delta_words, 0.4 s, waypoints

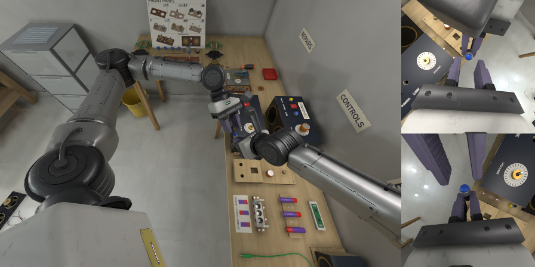R 139 460 236, -31 82 49, 84 0 54, 11. L 110 426 282, 38 71 -59, -84 0 -54, 30. Base. Camera 653, 0 86 51, 100 0 0

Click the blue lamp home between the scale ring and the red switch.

R right 0 tipaway 0 close 10 L right 10 down 21 near 16 tipaway 0 B500500500
